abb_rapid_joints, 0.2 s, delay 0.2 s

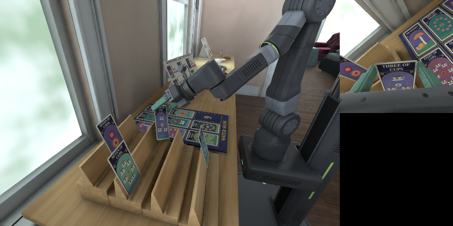R joints -33 14 110 -64 28 -60, 545 170 172, 75 -2 -67, -39 -82 -42, 80. Torso joints 289. Base. Camera 375 724 467, 21 -85 -48, -97 -24 0
MoveAbsJ [-33.0,14.5,109.9,-64.3,27.7,-60.1], vmax, fine, tool0;
g_MoveTo 79.6;
Set_torso [288.7];
Set_base [0.0,0.0,0.0];

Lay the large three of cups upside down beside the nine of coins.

MoveAbsJ [-30.0,10.2,112.8,-48.7,28.3,-47.4], vmax, fine, tool0;
g_MoveTo 76.7;
Set_base [-0.1,-0.1,0.0];
